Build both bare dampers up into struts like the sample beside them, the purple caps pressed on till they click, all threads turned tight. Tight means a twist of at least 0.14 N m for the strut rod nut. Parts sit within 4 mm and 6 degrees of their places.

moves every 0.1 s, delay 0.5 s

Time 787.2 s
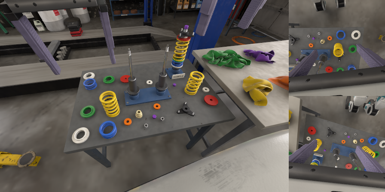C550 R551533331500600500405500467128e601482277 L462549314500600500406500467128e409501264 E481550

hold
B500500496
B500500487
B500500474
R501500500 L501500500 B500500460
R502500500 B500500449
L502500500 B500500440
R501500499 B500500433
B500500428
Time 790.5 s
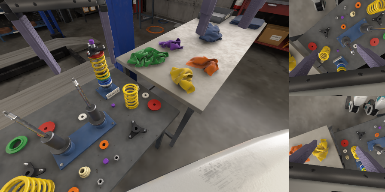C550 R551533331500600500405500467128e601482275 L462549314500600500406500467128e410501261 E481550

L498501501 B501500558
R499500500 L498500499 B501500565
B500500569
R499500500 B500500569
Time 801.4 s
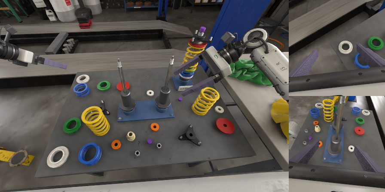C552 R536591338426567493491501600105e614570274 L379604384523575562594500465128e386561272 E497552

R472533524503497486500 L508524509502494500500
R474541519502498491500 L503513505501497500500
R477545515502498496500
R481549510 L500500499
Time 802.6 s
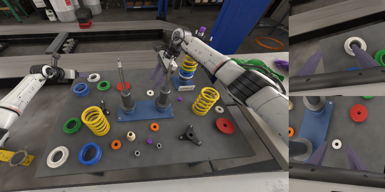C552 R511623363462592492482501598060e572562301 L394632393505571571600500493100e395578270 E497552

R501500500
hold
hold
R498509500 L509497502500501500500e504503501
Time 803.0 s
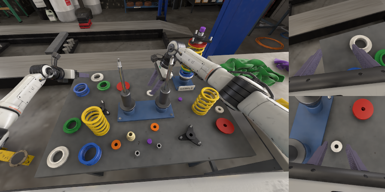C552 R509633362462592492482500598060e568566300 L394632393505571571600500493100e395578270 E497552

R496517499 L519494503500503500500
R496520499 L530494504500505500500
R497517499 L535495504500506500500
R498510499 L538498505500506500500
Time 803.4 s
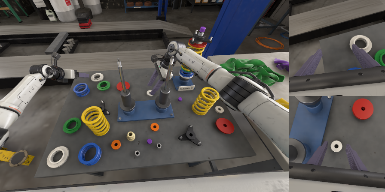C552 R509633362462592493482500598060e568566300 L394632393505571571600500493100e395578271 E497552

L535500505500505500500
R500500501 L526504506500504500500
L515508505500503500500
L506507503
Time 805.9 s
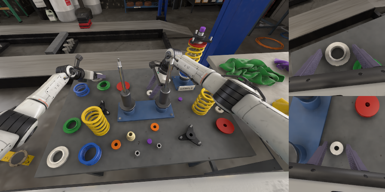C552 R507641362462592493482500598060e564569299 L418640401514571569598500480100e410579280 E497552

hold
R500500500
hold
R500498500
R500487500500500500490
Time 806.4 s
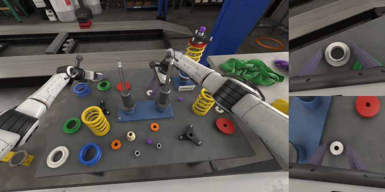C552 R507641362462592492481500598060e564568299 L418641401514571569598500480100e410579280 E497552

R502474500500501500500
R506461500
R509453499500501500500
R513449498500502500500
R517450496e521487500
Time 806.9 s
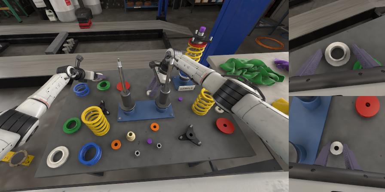C552 R507641362462592492481500598040e564568299 L418641401514571569598500480100e411579280 E497552

R522452493499501501500
R526456490499502500500
R532463484499504500500
R535472476499506500500
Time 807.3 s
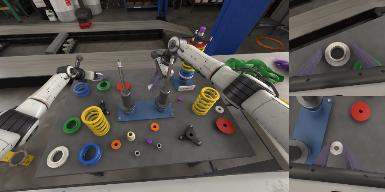C552 R510625362462592494483500599040e572564300 L418641401514570569598500480100e411579280 E497552

R536487469499509500500
R533501463499510500500
R528514459499511501500
R523523459499511501500
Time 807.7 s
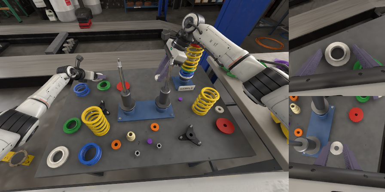C552 R519604359461592495486499599040e583559300 L418641401514571569598500480100e411579280 E497552

R517529459499511500500
R511533460499512500500
R505536462499512500500
R500538463499511500500
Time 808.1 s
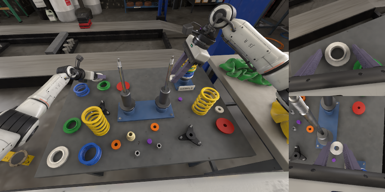C552 R534597347461592500499499600040e602560289 L418641401514570569598500480100e411579280 E497552

R495540465499511500500
R490540467500511501500
R487540471500510501500
R486538475500509500500
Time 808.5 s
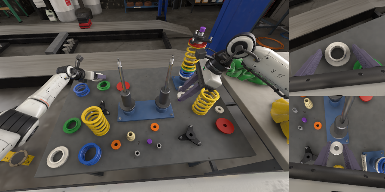C552 R542609329462592507517499599040e619565272 L418641401514570569598500480100e411579280 E497552

R489532482500508500500
R492524489500505500500
R497513495
R499504499500501500500
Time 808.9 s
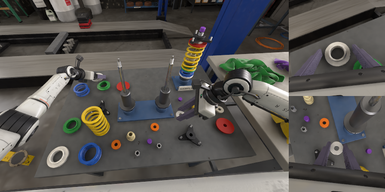C552 R540626313463592513534500594040e625567259 L418641401514571569598500480100e411579280 E497552

hold
hold
R500500500500500500521 L500500500499500500472
hold
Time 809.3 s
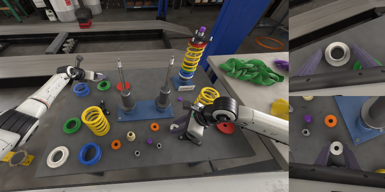C552 R535640305465592517544500590040e623574255 L418641401514571569598500480100e411579280 E497552

hold
hold
hold
hold
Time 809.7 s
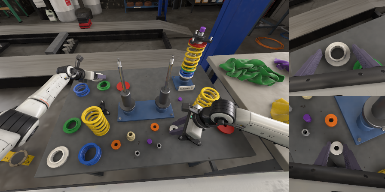C552 R535641305465592518545500589040e623574255 L418641401514571569598500480100e411579280 E497552

R501498500 L500498500
R504490498 L501487499501501500500
R507481496 L503474496
R509473495 L507461490500502500500
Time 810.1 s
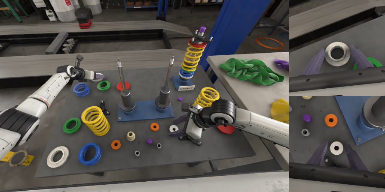C552 R535641305465592518545500589061e623574255 L418641401514571569598500480080e411578281 E497552

R511469495 L512454484499504500500
R511473496 L515452480499504500500
R508481496 L518453477500504499500e482498488
R504491498 L520455476500505499500
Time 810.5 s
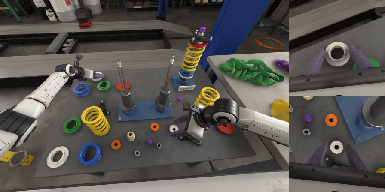C552 R536638304465592518545500589061e624573254 L419637400515571569598500479080e409578280 E497552

L520456475500505500500
R500500500 L521455475500505500500
L522455475499505500500
L523455475499506499500
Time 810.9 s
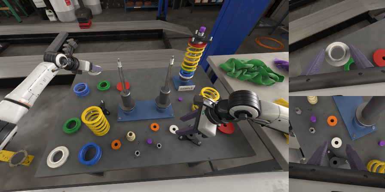C552 R540627302465592518545500589061e629565252 L424617393517571568597500475080e399577274 E497552

L524456474500506499500
L524456474500506500500
L525457474499506500500
L526458474499506499500
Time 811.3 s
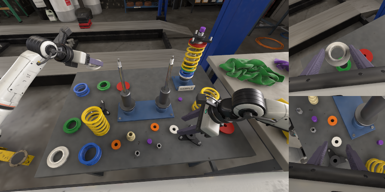C552 R541625302465592518545500589061e630563252 L433598382522571567595501469080e393575270 E497552

L528459473500506499500
L529461472500506500500
L530464470500506500500
L531467468500505500500
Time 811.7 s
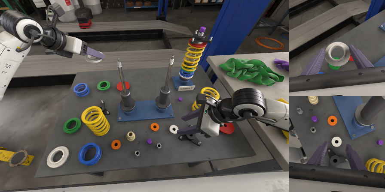C552 R541625302465592518545500589061e630563252 L443579371527571565592500461080e390570271 E497552

L533470467499505500500
L535475466499505500500
L535480465500504500500
L532490466500503500500e508485510
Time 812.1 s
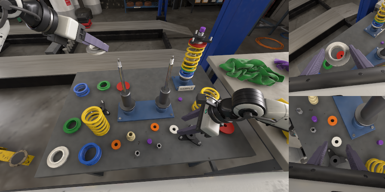C552 R541625302465592518545500589061e630563252 L455562359533571563588500453080e391563276 E497552

L529502470499503500500e504491506
L518515481499503499500e501506499
L508526492
L502539499500501500500
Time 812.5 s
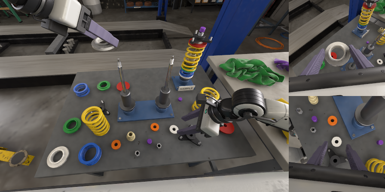C552 R541625302465592518545500589061e629563252 L470549344537571560585500447080e396556283 E497552

L500548500
L500552500
L499554500
L499553500
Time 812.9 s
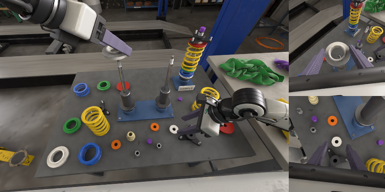C552 R541625302465592518545500589061e629563252 L480552333540571558583500444080e399554285 E497552

L500550499
L500540499
L500528500
L500514500
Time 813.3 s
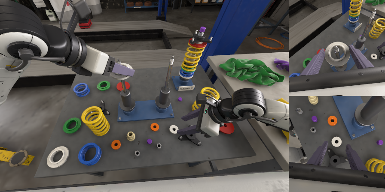C552 R541625302465592518545500589061e630563252 L480573333540571558583500444080e394566278 E497552

L500505500
hold
hold
L499504499
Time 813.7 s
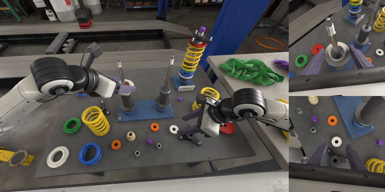C552 R541625302465592518545500589061e630563252 L480593333540571558583500444080e391576267 E497552

L499509498
L500511499
L500512500
L500516500
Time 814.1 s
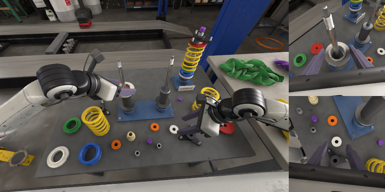C552 R541625302465592518545500589061e630563252 L480595333540571558583500444080e391578266 E497552

L499522500
L499527500
L500530500
L500529499
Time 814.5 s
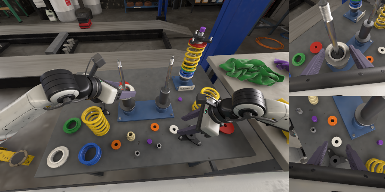C552 R541625302465592518545500589061e630563252 L480599332540571558583500444080e390579264 E497552

L500525499
L499519500
L500514500
L500508499
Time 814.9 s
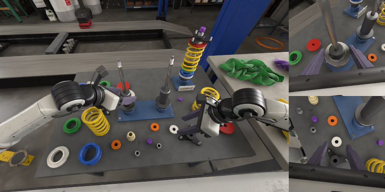C552 R541625302465592518545500589061e630563252 L480609332540571558583500444080e390582260 E497552

hold
hold
L500500500500500500520
hold
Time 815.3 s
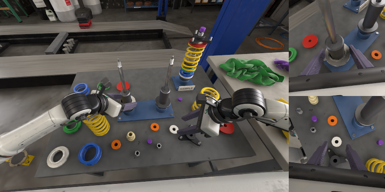C552 R541625302465592518545500589061e630563252 L480619332540571558583500444080e390586255 E497552

hold
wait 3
L499498499
L497488497498499501500
L495475494496499502500
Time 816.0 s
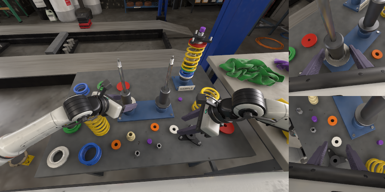C552 R541625302465592518545500589061e630563252 L480621332540571558583500444080e390587255 E497552

L495462492495498503500
L493454492494496504500
L492449492493496504500
L491448491493497504500
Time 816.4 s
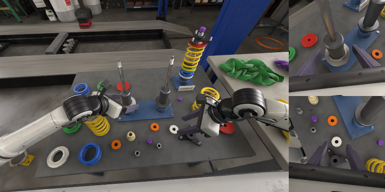C552 R541625302465592518545500589061e630563252 L480620332540571558583500444100e390587255 E497552

L489449489494499504500
L485450487495502504500
L479454484496505502500e485463508
L474459480498509501500e472462492
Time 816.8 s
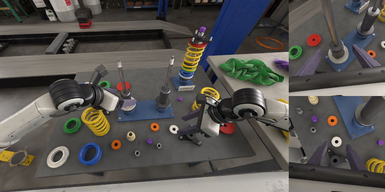C552 R541625302465592518545500589061e630563252 L477605329535576555585500447100e391581262 E497552

L468469476500513500500e463475472
L463481472501516499500
L459497470500516498500
L460508470500515498500
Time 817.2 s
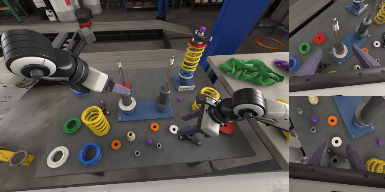C552 R541625302465592518545500589061e629563252 L472583324529582548585500448100e393569274 E497552

L468512476501511499500
L476513482501507500500
L481514485500506501500e486450444
L485513487499505501500e493428449
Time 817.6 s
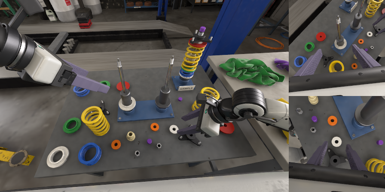C552 R541625302465592518545500589061e630563252 L458569314537583542575500434100e377558263 E497552

L487511490500503500500e503429460
L486511491500503500500e508448470
L485511491500502500500
L481518487500503501500
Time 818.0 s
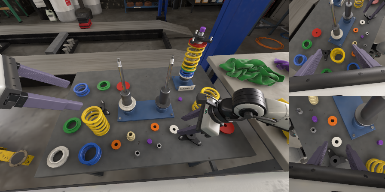C552 R541625302465592518545500589061e630563252 L444573304545582536563500422100e364550233 E497552

L474528480499505501500
L469535476499505501500
L468538476499505502500
L469540476499504502500
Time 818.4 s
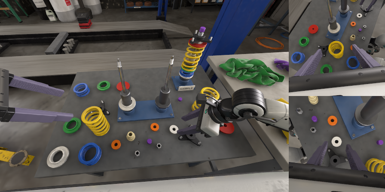C552 R541625302465592518545500589061e629563252 L438579298547582533557500418100e364523214 E497552

L470541477498504503500
L473543478498504503500
L474545479498503503500
L477546481499503503500
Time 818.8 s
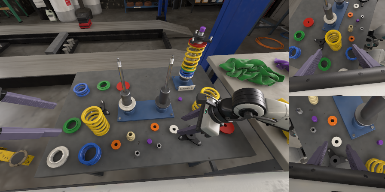C552 R541625302465592518545500589061e630563252 L427590291548582530553500415100e368513204 E497552

L482546484499503503500
L488541489
L495532494499501502500
L499519498499501502500
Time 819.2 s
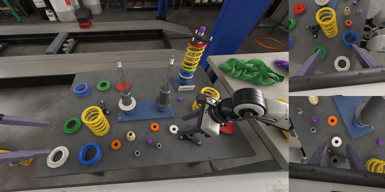C552 R541625302465592518545500589061e630563252 L415608281547584526548500412100e369513201 E497552

L500507500
hold
hold
hold
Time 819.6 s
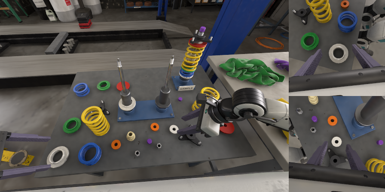C552 R541625302465592518545500589061e630563252 L407627274546586523544500410100e366518205 E497552

hold
L503509502
L506518503
L506520503
